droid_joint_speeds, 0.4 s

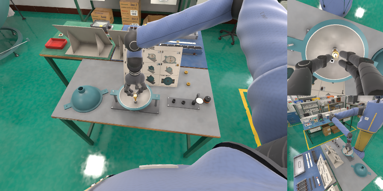R joints 91 31 -112 113 -68 -8 88, 648 -90 154, 1 4 -100, 12 99 4, 22, tips 0 -23 177, 15 22 178, -15 22 178. Torso joints 867. Head -13 55. Camera 129 -22 871, 55 -13 -82, -23 -97 0

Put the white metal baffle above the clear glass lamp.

[0.18, 0.12, -0.04, 0.24, 0.03, -0.10, -0.39, 0.86, 0.000, 0.000, 0.000, 0.000, 0.000, 0.000, 0.000, 0.000, 0.000, -0.013, 0.00, 0.00]
